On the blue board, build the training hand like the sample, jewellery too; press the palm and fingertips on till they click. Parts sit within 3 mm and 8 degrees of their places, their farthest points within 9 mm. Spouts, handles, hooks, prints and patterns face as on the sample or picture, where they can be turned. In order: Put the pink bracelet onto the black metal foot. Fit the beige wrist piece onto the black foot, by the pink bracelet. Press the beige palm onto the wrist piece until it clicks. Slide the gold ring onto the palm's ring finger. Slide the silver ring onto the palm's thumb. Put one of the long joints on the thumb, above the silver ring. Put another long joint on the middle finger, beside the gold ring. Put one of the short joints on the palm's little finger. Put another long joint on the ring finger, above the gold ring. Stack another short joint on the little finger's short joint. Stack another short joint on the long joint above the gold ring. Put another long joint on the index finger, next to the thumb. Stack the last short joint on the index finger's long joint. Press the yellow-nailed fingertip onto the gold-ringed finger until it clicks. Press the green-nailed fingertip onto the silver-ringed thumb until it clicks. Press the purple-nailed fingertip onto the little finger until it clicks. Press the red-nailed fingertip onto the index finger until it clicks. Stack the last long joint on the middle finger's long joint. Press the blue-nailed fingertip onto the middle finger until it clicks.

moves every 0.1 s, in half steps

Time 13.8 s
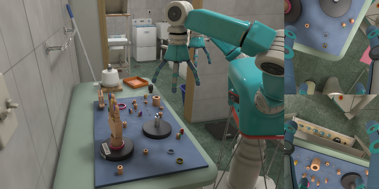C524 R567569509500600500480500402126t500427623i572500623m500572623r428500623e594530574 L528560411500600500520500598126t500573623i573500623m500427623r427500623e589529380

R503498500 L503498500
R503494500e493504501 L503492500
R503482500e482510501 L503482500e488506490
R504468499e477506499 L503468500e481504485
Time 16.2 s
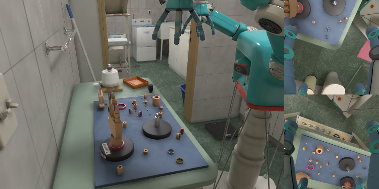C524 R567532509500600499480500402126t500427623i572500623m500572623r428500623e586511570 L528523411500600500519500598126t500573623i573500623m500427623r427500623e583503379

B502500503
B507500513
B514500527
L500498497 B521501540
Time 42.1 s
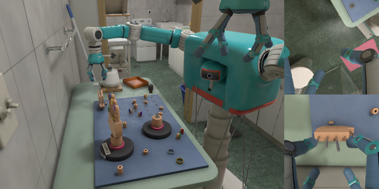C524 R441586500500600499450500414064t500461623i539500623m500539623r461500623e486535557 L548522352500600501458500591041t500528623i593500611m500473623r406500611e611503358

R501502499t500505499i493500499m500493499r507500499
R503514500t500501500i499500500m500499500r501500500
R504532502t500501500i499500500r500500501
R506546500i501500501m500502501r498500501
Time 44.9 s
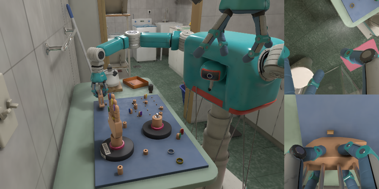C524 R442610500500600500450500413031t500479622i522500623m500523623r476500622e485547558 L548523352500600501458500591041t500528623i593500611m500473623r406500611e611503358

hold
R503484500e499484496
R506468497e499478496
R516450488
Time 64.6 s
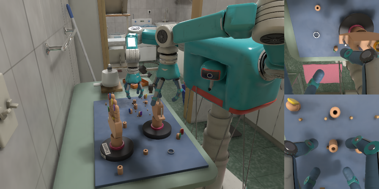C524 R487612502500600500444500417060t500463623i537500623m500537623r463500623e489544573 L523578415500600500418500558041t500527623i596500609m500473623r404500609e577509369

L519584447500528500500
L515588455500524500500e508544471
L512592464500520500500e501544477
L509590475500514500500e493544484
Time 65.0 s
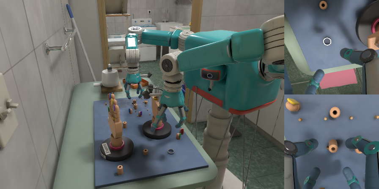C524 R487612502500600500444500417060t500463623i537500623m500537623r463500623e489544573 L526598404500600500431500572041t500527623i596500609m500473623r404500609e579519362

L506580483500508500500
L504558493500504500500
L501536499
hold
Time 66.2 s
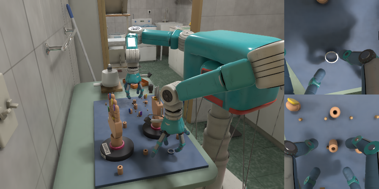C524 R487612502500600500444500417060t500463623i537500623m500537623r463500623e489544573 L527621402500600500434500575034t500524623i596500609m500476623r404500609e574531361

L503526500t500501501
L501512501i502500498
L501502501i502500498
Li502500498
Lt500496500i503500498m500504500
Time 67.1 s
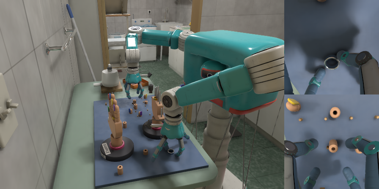C524 R487612502500600500444500417060t500463623i537500623m500537623r463500623e489544573 L527624402500600500434500575030t500520624i596500609m500476624r404500609e574533361

Lt500494499m500506499
Lt500494499m500507499
Lt500494500
hold
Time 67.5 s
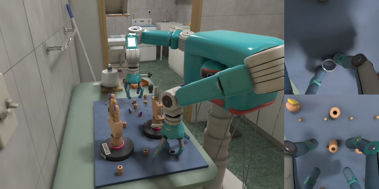C524 R487612502500600500444500417060t500463623i537500623m500537623r463500623e489544573 L527624402500600500434500575022t500513623i596500609m500478624r404500609e574533361

Lt500499499m500505498
Lt500496497i497500503m500511496r502500501
Li495500504m500511495r504500504
Li495500504m500512496r505500504
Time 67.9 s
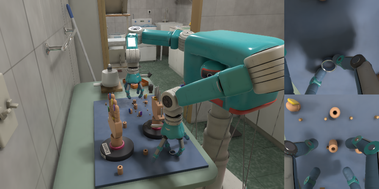C524 R487612502500600500444500417060t500463623i537500623m500537623r463500623e489544573 L527625402500600500434500575020t500512623i593500611m500478623r407500611e574533361

Lt500496498i495500504m500511496r505500504
Li495500504r505500504
Li495500504r505500504
Li494500504r506500504
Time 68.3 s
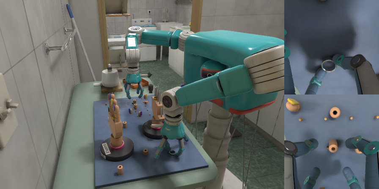C524 R487612502500600500444500417060t500463623i537500623m500537623r463500623e489544573 L527625402500600500434500575020t500512623i588500616m500478623r412500616e573533361

Li497500502r503500502
hold
Li498500501r501500501
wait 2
Rt500495502i509500502m500505501r491500502 Li498500501r498500499
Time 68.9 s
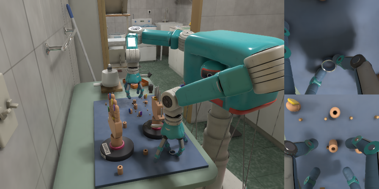C524 R487612502500600500444500417060t500463623i537500623m500537623r463500623e489544573 L527625402500600500434500575020t500512623i583500618m500478623r416500618e574533361

Rt500483504i525500502m500517503r475500502
Rt500472502i540500496m500529502r457500496
Rt500474499i547500486m500530498r453500486 Li498500501
Rt500480497i530500489m500521497r470500487
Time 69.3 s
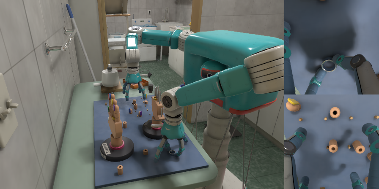C524 R487612502500600500444500417111t500438626i575500622m500562626r424500621e489544573 L527625402500600500434500575020t500512623i581500619m500478623r415500617e574533361

Ri516500491r487500492
Ri508500494r491500494
Ri504500497r495500496
Rt500504500i506500495m500496500r495500496 L500500503
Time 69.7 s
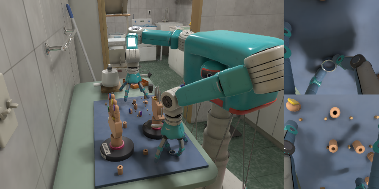C524 R487612502500600500444500417126t500427624i592500612m500573623r406500610e489544573 L527625402500600500434500575020t500512623i580500620m500478623r415500617e574533361

Rt500512500m500488500r498500498 L498488504
L497472506501498501500
Rt500510499m500490499 L497448508501492501500
Rt500507499m500490499 L498430516506486500500e514460500
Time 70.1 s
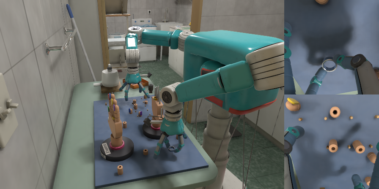C524 R487612502500600500444500417108t500439624i596500609m500561624r406500611e489544573 L526619403500600501432499573020t500513623i580500620m500480623r415500617e575530361

Rt500506500m500489500 L495416524510478502500t500494497i499500501m500509497e517452503
Rt500505500m500488500 L491410531513470502500
Rt500506500m500488500 L488414534514466500500
Rt500507500m500488500 L488422534514466500500i500500499
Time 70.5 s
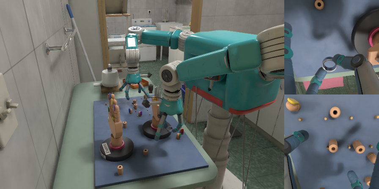C524 R487612502500600500444500417087t500447623i596500609m500547623r406500611e489544573 L524601409498600509418493557020t500513623i580500620m500479623r415500617e578521362

Rt500508500m500488500 L488430534513466499500
Rt500508500m500488500 L488434534514466498500
Rt500508500m500488500 L489440535514468498500i499500500
Rt500509500m500488500 L489448532514468498500
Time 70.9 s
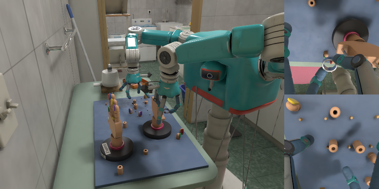C524 R487612502500600500444500417063t500457623i596500609m500533623r406500611e489544573 L521587417496598519406489533020t500513623i579500620m500479623r415500617e579516364

Rt500512500m500494500 L491466531513470496500
Rt500512500m500494500 L491486528513474496500
Rt500513500 L494506520509482497500
Rt500506498m500488496r499500499 L498518510504492499500
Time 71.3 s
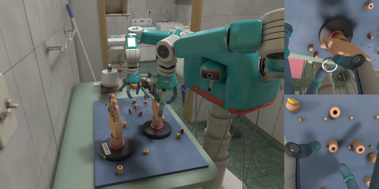C524 R487612502500600500444500417041t500471623i596500609m500525623r406500610e489544573 L519583422494596526401490513020t500513623i579500620m500479623r415500617e578515365

Rt500503500m500499500r498500498 L501514501
Rt500502500r497500497
hold
L501498501
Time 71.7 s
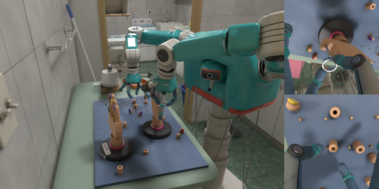C524 R487612502500600500444500417035t500475623i596500609m500524623r406500611e489544573 L519585423494596527401490513020t500513623i579500620m500479623r415500617e577516365

Rm500501500r498500498 L501500501
L499508501
L496520501
L497532500e489510502
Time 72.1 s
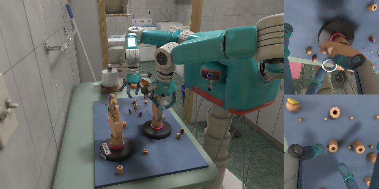C524 R487612502500600500444500417035t500476623i596500609m500524623r407500611e489544573 L518589423494596527401490513020t500513623i579500620m500479623r415500617e576518365

Rr498500498 L500540500
L501538501
L500532503
Rr498500498 L500522506
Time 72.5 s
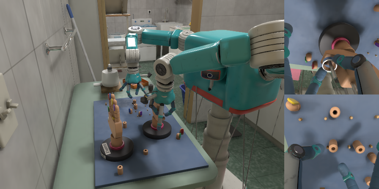C524 R487612502500600500444500417035t500476623i596500609m500524623r408500612e489544573 L518597423494596527401490513020t500513623i579500620m500479623r415500617e574521365

L501512504t500495498m500506498r499500499
Rr498500498 L503504503t500498499m500502499
Rr496500496 Lt500501500m500499500r499500500
Lt500502500m500498500
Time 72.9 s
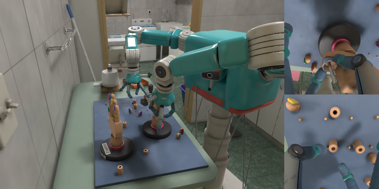C524 R487612502500600500444500417035t500476623i596500609m500524623r409500613e489544573 L518598423494596527401490513022t500514623i579500620m500478623r416500618e573522365

Lt500503500m500497500
Lt500504500m500496500
Lt500509500i508500496m500495500r494500496
L500496500t500508500i512500493m500498500r492500494
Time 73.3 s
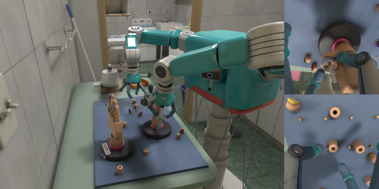C524 R487612502500600500444500417035t500476623i596500609m500524623r408500612e489544573 L518598423494596527401490513033t500521623i582500618m500474623r412500615e573522365

Lt500506500m500501500r492500494
Li509500494
Li507500495m500501500r497500497
Li506500496r497500497
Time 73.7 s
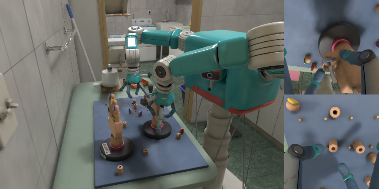C524 R487612502500600500444500417035t500476623i596500609m500524623r408500612e489544573 L517598423494596527401490513036t500525623i594500610m500475623r407500611e573522365

Lr497500497
Lr497500497
Li501500499
L501494501i502500498
L501484501
L503466500
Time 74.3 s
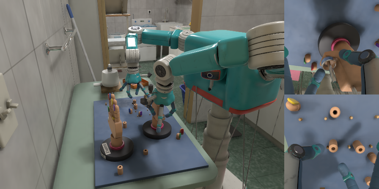C524 R487612502500600500444500417035t500476623i596500609m500524623r408500612e489544573 L517597423494596527401490513036t500525623i595500610m500475623r408500612e573521365

L503438500
L501414499
L500402486497502500500
L498406469494504500500m500501500
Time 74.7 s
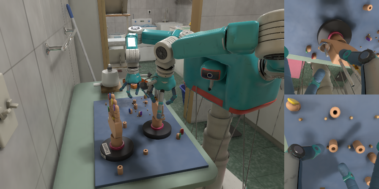C524 R487612502500600500444500417035t500476623i596500609m500524623r408500612e489544573 L517581422494596526401490513036t500525623i595500610m500475623r408500612e577515365

L489438439493508501500e523480495
L483478415490512501500
L473516407489514500500
L466544414487514498500
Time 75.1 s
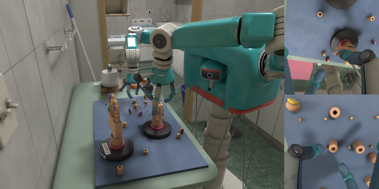C524 R487612502500600500444500417035t500476623i596500609m500524623r408500612e489544573 L513575405495598520403491522035t500525623i595500610m500476623r408500612e581514363

L460560425486512500500
L454566434487512501500
L448570439489512500500
L442570444489512500500
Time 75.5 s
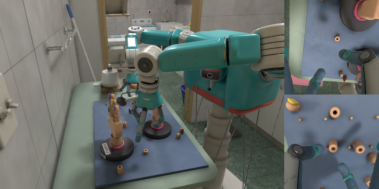C524 R487612502500600500444500417035t500476623i596500609m500524623r408500612e489544573 L503590389498599511405494532035t500525623i595500610m500476623r408500612e573524365

L438568451489512500500
L435566457489512500500
L433562464489510500500
L436554470490510501500
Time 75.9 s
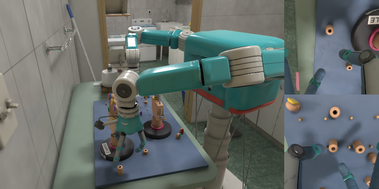C524 R487612502500600500444500417035t500476623i596500609m500524623r408500612e489544573 L489605379500600504409498540035t500525623i595500610m500476623r408500612e560537374

L451538480493508501500
L471522489494504500500
L487506495
L496500498
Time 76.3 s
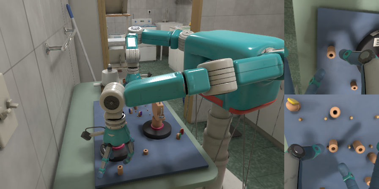C524 R487612502500600500444500417035t500476623i596500609m500524623r408500612e489544573 L481612376500600500410500544035t500525623i595500610m500476623r408500612e552546384

L500496500
hold
hold
hold
hold
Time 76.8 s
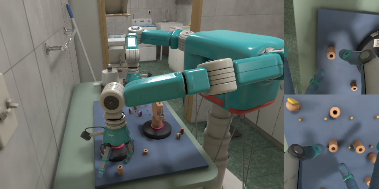C524 R487612502500600500444500417035t500476623i596500609m500524623r408500612e489544573 L481612376500600500410500544035t500525623i595500610m500476623r408500612e552546384

L504506502t500497499i501500499m500504499
L507516502t500494498i500500499m500509497r497500498
L508530500t500498499i502500498m500503499r496500496
L508536500t500496499i501500499m500506498r498500498
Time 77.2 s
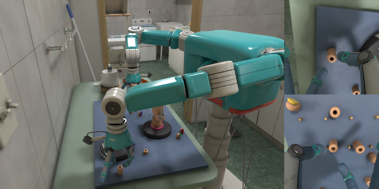C524 R487612502500600500444500417035t500476623i596500609m500524623r408500612e489544573 L482617376500600500410500544026t500521622i593500611m500481622r406500610e553547383

L506532500t500498501i503500497m500502501r497500497
L501520501501500501500
L501508501t500498501m500501502
Lt500496501m500503501
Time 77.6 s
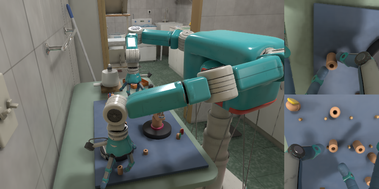C524 R487612502500600500444500417035t500476623i596500609m500524623r408500612e489544573 L482621376500600500410499544021t500518623i592500612m500483623r404500608e553550383

Lt500496500m500504500
Lt500495500m500505500
Lt500495500m500505500
Lt500499499m500502499
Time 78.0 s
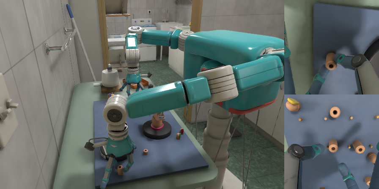C524 R487612502500600500444500417035t500476623i596500609m500524623r408500612e489544573 L482621376500600500410499544014t500514624i592500612m500486624r404500608e553550383

Lt500496497i503500498m500507496r502500502
L503486500t500492495i499500500m500512492r505500504
L507468502i496500503r505500504
L517446506500498500500t500492496i495500504m500511494r505500504
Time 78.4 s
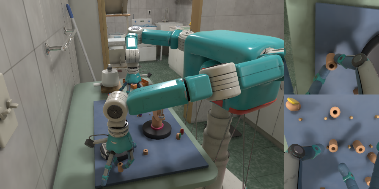C524 R487612502500600500444500417035t500476623i596500609m500524623r408500612e489544573 L483617377500600500410499544012t500514623i591500613m500488622r408500612e554548381

L529432511500496500500t500491496i495500504r505500504
L545420518500494500500i494500504r505500504e541424456
L557414526500492500500i495500504m500511495r506500504e548416458
L564414533501490499500i495500503r506500504
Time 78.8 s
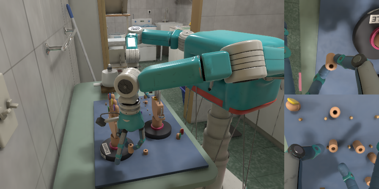C524 R487612502500600500444500417035t500476623i596500609m500524623r408500612e489544573 L493600381499600500408499539012t500513623i585500617m500488622r414500616e562532372

L565418540501490499500i496500503m500512494r506500504
L562422546499488499500r506500503
L561424553499488499500r506500503
L556426560500488500500i502500499
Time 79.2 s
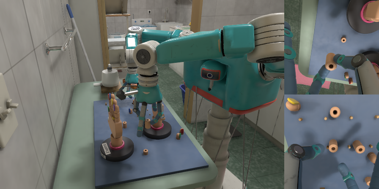C524 R487612502500600500444500417035t500476623i596500609m500524623r408500612e489544573 L506583392499600500405500531012t500513623i582500620m500487623r421500620e573518367

L553428565501488499500r504500502
L546432572501488499500
L539440582500486500500
L533460593500486500500e496458534
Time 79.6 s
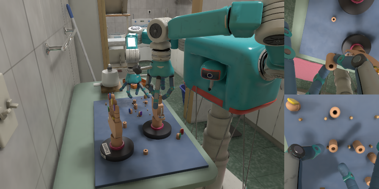C524 R487612502500600500444500417035t500476623i596500609m500524623r408500612e489544573 L516569408499600500402499521012t500513623i584500618m500487623r424500622e577508370

L525486594500486500500
L516526575500490500500
L508558550500494500500
L504556524
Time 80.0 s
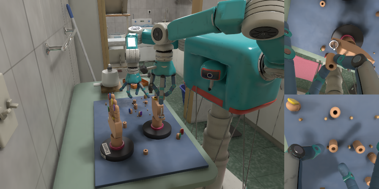C524 R487612502500600500444500417035t500476623i596500609m500524623r408500612e489544573 L519577423499600499401500514012t500513623i584500618m500487623r424500622e572505376

L503536509
L501516501
hold
hold
hold
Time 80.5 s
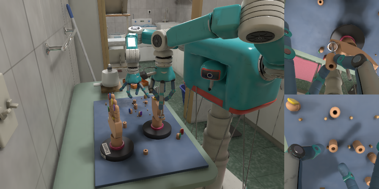C524 R487612502500600500444500417035t500476623i596500609m500524623r408500612e489544573 L519580423499600499401499514012t500513623i584500618m500487623r424500622e571507376

L503508503501498501500
L503518506
L503522506500500503500
L501520504
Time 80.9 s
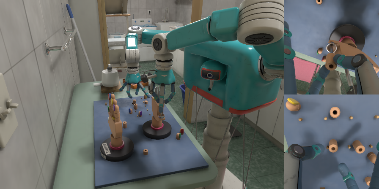C524 R487612502500600500444500417035t500476623i596500609m500524623r408500612e489544573 L519584424498600500401498514012t500513623i584500618m500487623r424500622e570509376

L501520501
L500524500
L501530501
L501534501t500494497m500510496
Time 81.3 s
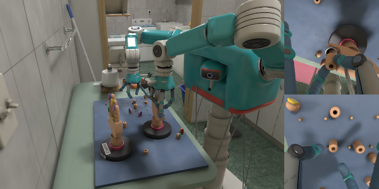C524 R487612502500600500444500417035t500476623i596500609m500524623r408500612e489544573 L519590424498600500401498514012t500513623i584500618m500487623r424500622e568511376

L501528501t500498499m500503499
L503516500t500501500m500499500e496504504
L503506500t500502500m500498499
L501500501t500503500m500497500
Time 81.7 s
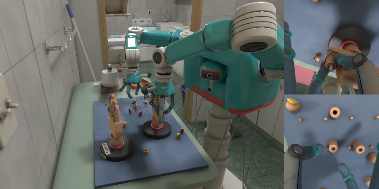C524 R487612502500600500444500417035t500476623i596500609m500524623r408500612e489544573 L519595424498600500401498514015t500515623i584500618m500486623r424500622e567513377

Lt500504500m500496500
Lt500507500i506500496m500494500r490500495
Lt500507500i508500494r488500493
Li506500496m500496500r486500491
